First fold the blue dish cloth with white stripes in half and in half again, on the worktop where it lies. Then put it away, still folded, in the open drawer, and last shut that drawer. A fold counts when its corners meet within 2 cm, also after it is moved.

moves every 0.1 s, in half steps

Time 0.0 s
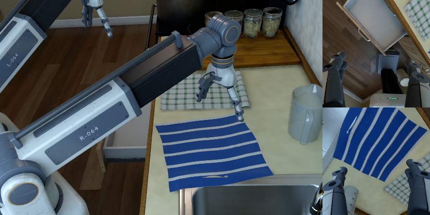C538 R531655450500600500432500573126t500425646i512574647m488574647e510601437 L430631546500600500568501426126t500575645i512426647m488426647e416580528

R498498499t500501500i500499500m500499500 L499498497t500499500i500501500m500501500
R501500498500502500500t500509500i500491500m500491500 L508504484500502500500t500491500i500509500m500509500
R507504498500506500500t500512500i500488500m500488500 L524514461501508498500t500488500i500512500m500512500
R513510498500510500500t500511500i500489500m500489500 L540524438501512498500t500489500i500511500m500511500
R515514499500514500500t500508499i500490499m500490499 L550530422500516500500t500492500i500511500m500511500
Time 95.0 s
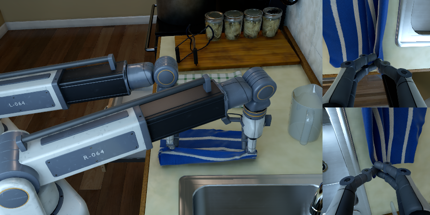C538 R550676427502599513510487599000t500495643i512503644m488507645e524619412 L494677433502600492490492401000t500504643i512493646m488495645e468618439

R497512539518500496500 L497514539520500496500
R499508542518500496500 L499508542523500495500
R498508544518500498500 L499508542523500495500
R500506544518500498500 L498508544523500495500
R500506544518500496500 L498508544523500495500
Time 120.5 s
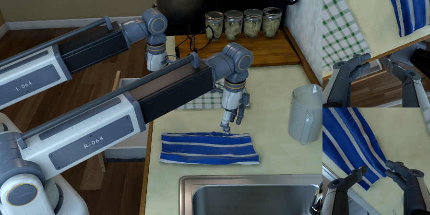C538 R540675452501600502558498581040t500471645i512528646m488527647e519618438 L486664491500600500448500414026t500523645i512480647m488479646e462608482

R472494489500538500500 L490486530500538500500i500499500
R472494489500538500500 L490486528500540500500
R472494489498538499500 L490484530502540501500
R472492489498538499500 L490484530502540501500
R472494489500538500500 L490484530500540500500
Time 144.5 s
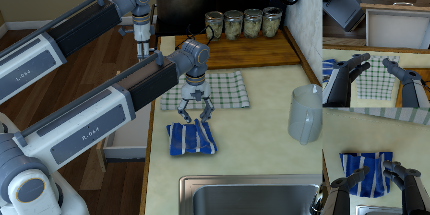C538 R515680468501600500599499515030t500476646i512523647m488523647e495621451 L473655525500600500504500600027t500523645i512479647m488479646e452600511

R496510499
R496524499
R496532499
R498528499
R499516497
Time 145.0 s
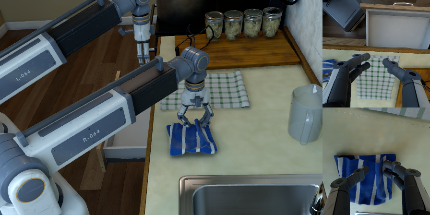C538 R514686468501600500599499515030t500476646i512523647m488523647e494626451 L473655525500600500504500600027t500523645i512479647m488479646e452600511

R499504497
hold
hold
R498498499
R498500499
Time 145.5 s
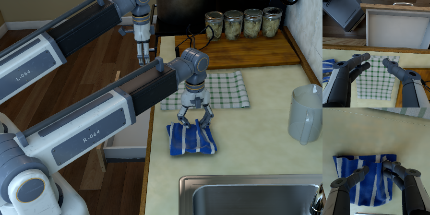C538 R514686468501600500599499515030t500476646i512523647m488523647e494627451 L473655525500600500504500600027t500523645i512479647m488479646e452600511

R498502499
hold
R499500497
R499502497
hold
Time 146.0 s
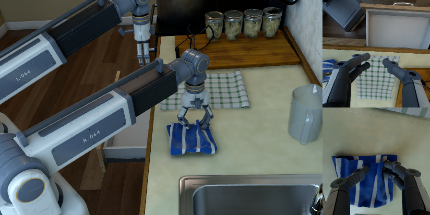C538 R514687468501600500599499515030t500476646i512523647m488522646e494628451 L473655525500600500504500600027t500523645i512479647m488479646e452600511

R498502499
hold
Rm500501500
hold
hold
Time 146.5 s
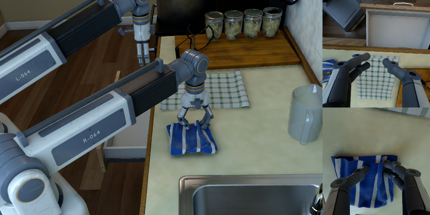C538 R514687468501600500599499515030t500476646i512523647m488523646e494628451 L473655525500600500504500600027t500523645i512479647m488479646e452600511

hold
hold
R498500499
Ri500501500
hold
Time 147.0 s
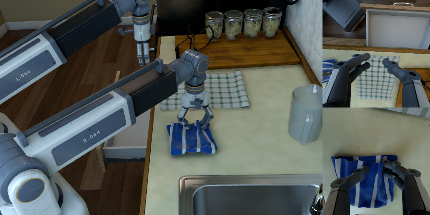C538 R514687468501600500599499515030t500476645i512523646m488523646e494628451 L473655525500600500504500600027t500523645i512479647m488479646e452600511

hold
Rm500501501
R498502499
Rm500502501
hold
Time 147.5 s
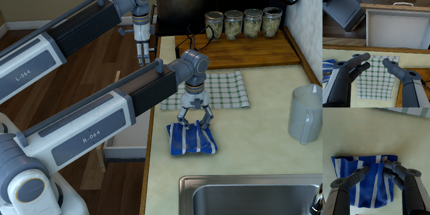C538 R514688468501600500599499515030t500476645i512523646m488523646e494628451 L473655525500600500504500600027t500523645i512479647m488479646e452600511

hold
hold
R504500499t500491500i500510501m500511501
R508500501t500480500i500521500m500522500
R510500501t500468498i500532498m500534498
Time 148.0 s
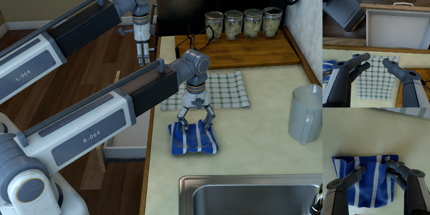C538 R515687468501600500599499515044t500469646i512531647m488529647e495628451 L473655525500600500504500600027t500523645i512479647m488479646e452600511

R508500501t500465496i500536496m500538496
R509500499t500471495i500530495m500533495
R506498500t500491499i500508499m500510499
R506496500t500506502i500493502m500493502
R506496500t500511503i500488503m500487503
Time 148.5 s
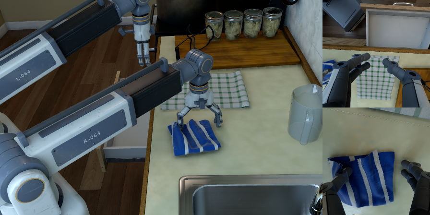C538 R517688468501600500599499515103t500440644i512559645m488561645e497628452 L473655525500600500504500600027t500523645i512479647m488479646e452600511

R506490500t500508502m500490502
R504480499t500505501i500494501m500494501
R503466499t500507501i500488501m500488501
R501454498i500487500m500487500
R496448499t500507500i500488500m500488500
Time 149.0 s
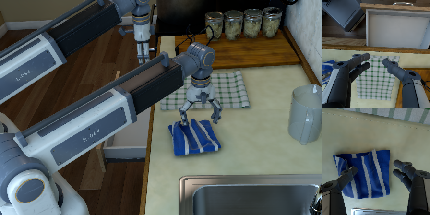C538 R519682468501600500599499515080t500449646i512546647m488546647e499624452 L473655525500600500504500600027t500523645i512479647m488479646e452600511

R494450500t500507500i500488500m500488500
R494466500t500507500i500488500m500488500
Rt500507500i500488500m500488500
Rt500508500i500495500m500495500
Rt500511500i500496500m500495500
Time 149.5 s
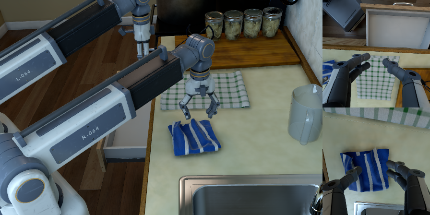C538 R518676469501600500599499515052t500461646i512530647m488531647e498618452 L473655525500600500504500600027t500523645i512479647m488479646e452600511

R499498497t500512500
Rt500502499i500495499m500496499
Rt500502500i500499500m500499500
R499498497t500503500i500498500m500498500
Rt500510499i500495499m500495499
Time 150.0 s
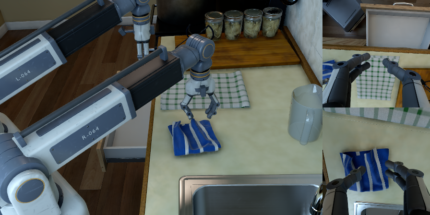C538 R518676468501600500599499515040t500469645i512527646m488527646e498618452 L473655525500600500504500600027t500523645i512479647m488479646e452600511

Rt500501500i500499500m500499500
Rt500499500i500502500m500502500
Rt500498501
hold
R488500498
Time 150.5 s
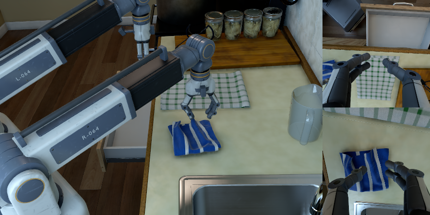C538 R518676468501600500599499515039t500471646i512527646m488528646e498618452 L473655525500600500504500600027t500523645i512479647m488479646e452600511

R470506494
R452512492
R438518490500498500500
R438520490
R448524491500498500500
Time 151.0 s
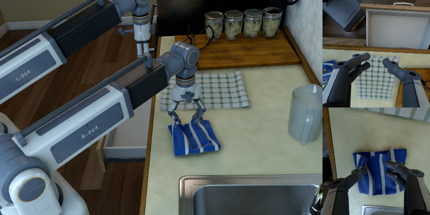C538 R506680467501600500599499516039t500471646i512528646m488528646e488622450 L473655525500600500504500600027t500523645i512479647m488479646e452600511

R466526495
R482528496
R494522498
hold
hold
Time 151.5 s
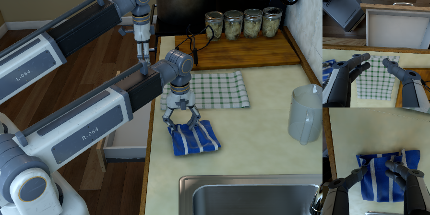C538 R503686466501600500599499516039t500471646i512528646m488528646e484627449 L473655525500600500504500600027t500523645i512479647m488479646e452600511

hold
R498498499
hold
R498500499
R498502499
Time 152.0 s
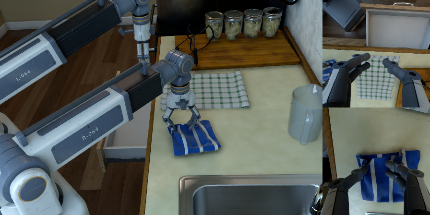C538 R503686466501600500599499516039t500471646i512528646m488528646e484627449 L473655525500600500504500600027t500523645i512479647m488479646e452600511

hold
R498502499
hold
Rt500499499
hold
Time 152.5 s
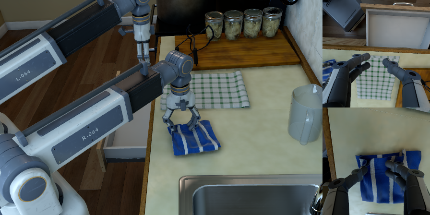C538 R502687466501600500599499516039t500472645i512528646m488528646e484627449 L473655525500600500504500600027t500523645i512479647m488479646e452600511

hold
Rt500498500
hold
Rt500498501
hold
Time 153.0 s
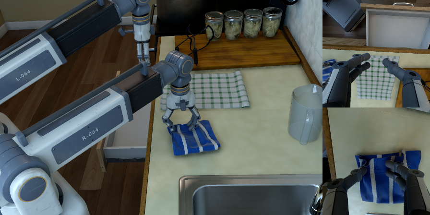C538 R503687466501600500599499516040t500470645i512528646m488528646e484628449 L473655525500600500504500600027t500523645i512479647m488479646e452600511

Rt500504500i500497500m500497500
R499500497t500508498i500494499m500494499
Rt500509498i500493499m500493499
Rt500505499
R498498499
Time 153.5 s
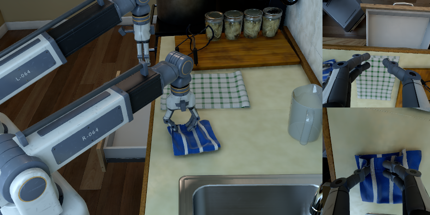C538 R503687466501600500599499516026t500479644i512521645m488521645e484628449 L473655525500600500504500600027t500523645i512479647m488479646e452600511

Rt500500501i500499500m500499500
Rt500499501i500500501m500500501
Rt500498501
hold
hold
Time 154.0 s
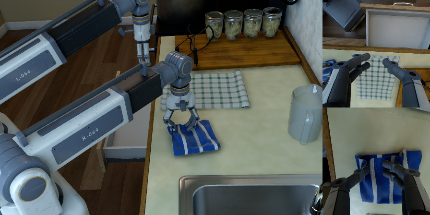C538 R502687466501600500599499516027t500477645i512521646m488521646e483628449 L473655525500600500504500600027t500523645i512479647m488479646e452600511

R498498499
R498500499
R498502499
R499502497
hold
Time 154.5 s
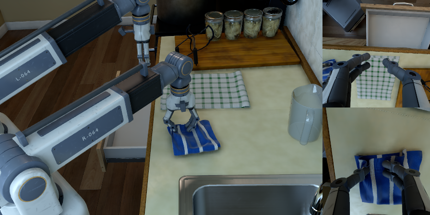C538 R502688466501600500599499516027t500477645i512521646m488521646e483628449 L473655525500600500504500600027t500523645i512479647m488479646e452600511

hold
hold
R498500499
hold
R498502499
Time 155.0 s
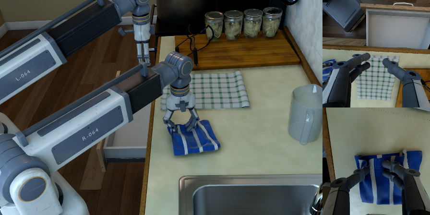C538 R502688466501600500599499516027t500477645i512521646m488521646e483628449 L473655525500600500504500600027t500523645i512479647m488479646e452600511

hold
hold
Rm500501500
hold
hold
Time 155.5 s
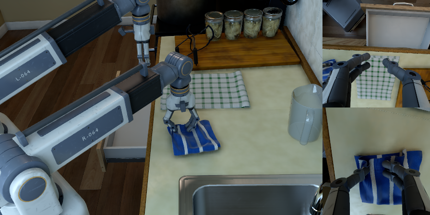C538 R502688466501600500599499516027t500477645i512521646m488521646e483628449 L473655525500600500504500600027t500523645i512479647m488479646e452600511

R504500499t500497501i500504501m500503501
R508500501t500486502i500515502m500515502
R510500501t500474501i500528501m500527501
R508500501t500472500i500531500m500529500
R506502500t500473499i500529499m500527498
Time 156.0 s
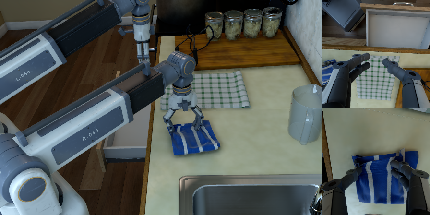C538 R504688467501600500599499516072t500455646i512543647m488545647e485628449 L473655525500600500504500600027t500523645i512479647m488479646e452600511

R506502500t500478498i500523498m500520498
R506500500t500491499i500516498m500514498
R507498498t500501500i500510498m500508498
R507498498t500505501i500504499m500502499
R506498500i500496501m500494501
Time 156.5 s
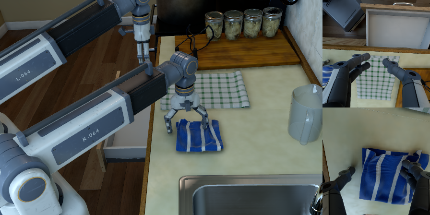C538 R506688467501600500599499516100t500445645i512563645m488561645e487628449 L473655525500600500504500600027t500523645i512479647m488479646e452600511

R504498499i500491501m500492501
R504496499t500501500i500491501m500493501
R504490499i500493501m500495501
R506480502t500499500i500494501m500494501
R504466501t500507500i500488501m500487501
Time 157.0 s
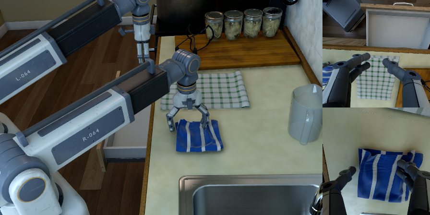C538 R508686467501600500599499516089t500445646i512552647m488551647e488627450 L473655525500600500504500600027t500523645i512479647m488479646e452600511

R500454500t500509500i500487500m500487500
R494448498t500510500i500488500m500489500
R492450497t500507500i500495500m500495500
R494468498t500506500i500496500m500497500
Rt500501500i500499500m500499500
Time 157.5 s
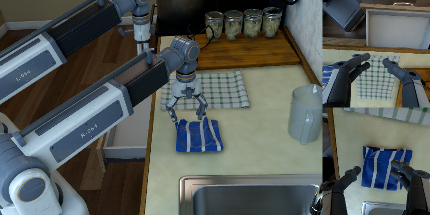C538 R507676467501600500599499516064t500458646i512539647m488539647e488619450 L473655525500600500504500600027t500523645i512479647m488479646e452600511

Ri500495500m500496500
Rt500503500i500499500m500499500
Rt500505500i500497500m500497500
R510502501500502500500t500503500i500501500m500501500
R530512506501506498500
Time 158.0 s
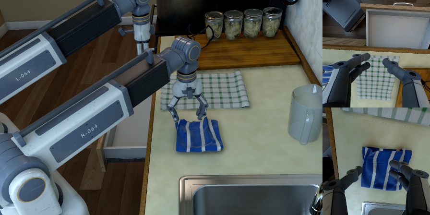C538 R509677467501600500599499515059t500461646i512537647m488537647e489619450 L473655525500600500504500600027t500523645i512479647m488479646e452600511

R545524511501510498500
R551530513501512498500
R541532510500510500500
R522534503
R506528500
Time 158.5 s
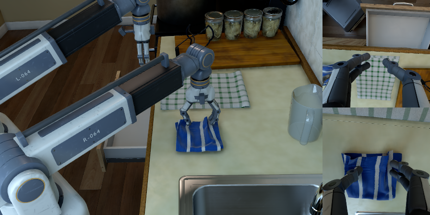C538 R518685470501600500600499508060t500461646i512538647m488538647e498625453 L473655525500600500504500600027t500523645i512479647m488479646e452600511

R498514499
hold
hold
hold
hold
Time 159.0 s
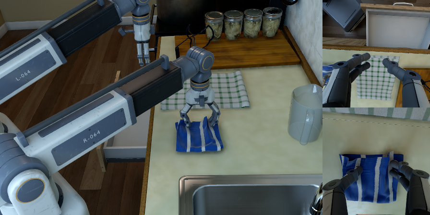C538 R518686470501600500600499508060t500461646i512538647m488538647e498627453 L473655525500600500504500600027t500523645i512479647m488479646e452600511

hold
R498496499
hold
hold
hold
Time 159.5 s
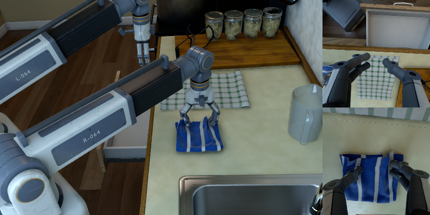C538 R518686470501600500600499508060t500461646i512538647m488538647e498627453 L473655525500600500504500600027t500523645i512479647m488479646e452600511

R498498499
hold
R498500499
R498502499
hold
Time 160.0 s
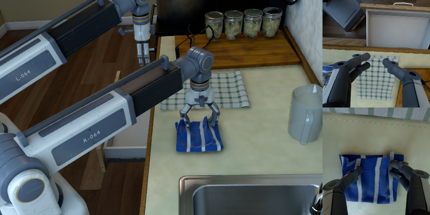C538 R518687470501600500600499508060t500461646i512538647m488538647e498627454 L473655525500600500504500600027t500523645i512479647m488479646e452600511

R498500499
R498500499
R499502497
hold
R499500497
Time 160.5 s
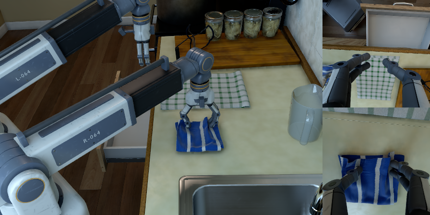C538 R518687470502600500600498508060t500461646i512538647m488538647e498628453 L473655525500600500504500600027t500523645i512479647m488479646e452600511

hold
hold
hold
R498500499
hold
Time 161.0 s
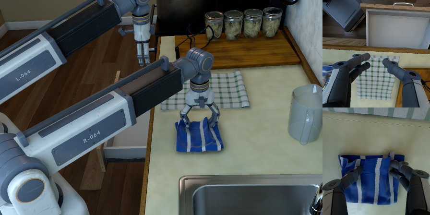C538 R518687470502600500600498508060t500461646i512538647m488538647e498628453 L473655525500600500504500600027t500523645i512479647m488479646e452600511

Rm500501500
hold
hold
hold
R498500499501500498500
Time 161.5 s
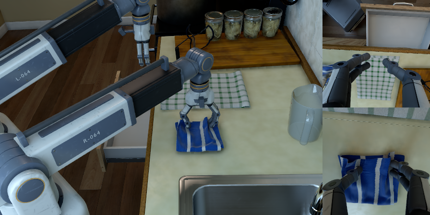C538 R518687470502600500600498508060t500461646i512538647m488538646e498628454 L473655525500600500504500600027t500523645i512479647m488479646e452600511

Rt500501500
R499502497501500498500
hold
Rt500500499i500501500
hold
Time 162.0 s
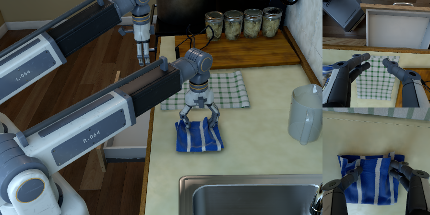C538 R518688470503600500600497508060t500461645i512538647m488538646e497628453 L473655525500600500504500600027t500523645i512479647m488479646e452600511

hold
R498500499
hold
Rt500501501
hold
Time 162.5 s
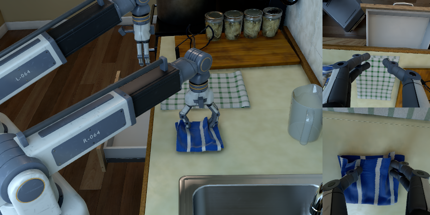C538 R518688470503600500600497508060t500461645i512538647m488538646e497628453 L473655525500600500504500600027t500523645i512479647m488479646e452600511

R499502497501500498500
hold
hold
R500502500 L499498497
hold
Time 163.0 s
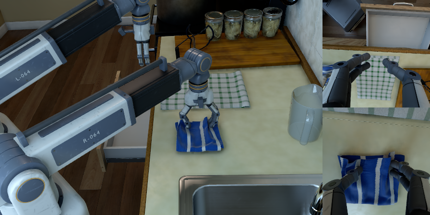C538 R518688470503600500600497508060t500461645i512538647m488538647e497628453 L473655525500600500504500600027t500523645i512479647m488479646e452600511

hold
hold
R504502499t500493500i500506500m500507500
R509502499t500482500i500515500m500518500
R511502499t500480500m500520500
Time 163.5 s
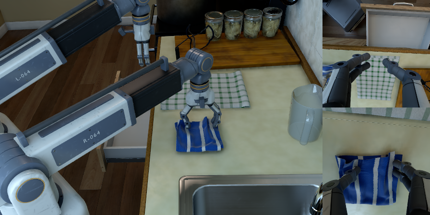C538 R519688470503600500600497508078t500452646i512547647m488549647e498628453 L473655525500600500504500600027t500523645i512479647m488479646e452600511

R508500501t500482499m500512500
R506500500t500488499m500502500
R504500499t500493499i500501500m500497500
R504500499t500497499
R506498500t500500499
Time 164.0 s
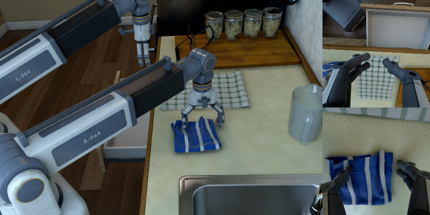C538 R521688470503600500600497508099t500438644i512553647m488554647e499628454 L473655525500600500504500600027t500523645i512479647m488479646e452600511

R507490498t500502500
R507480498t500507501i500496500m500497500
R503466499t500516502i500490500m500489500
R500454500t500515501i500495500
R496448499i500495500m500496500
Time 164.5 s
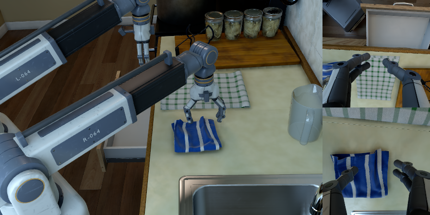C538 R522682470504600500600496508078t500451646i512546647m488546647e501624454 L473655525500600500504500600027t500523645i512479647m488479646e452600511

R492452497t500497500i500499500
R492468497t500497500i500495500m500497500
R496484499i500497500m500498500
Rt500505500i500498500
Rt500502500i500499500m500499500
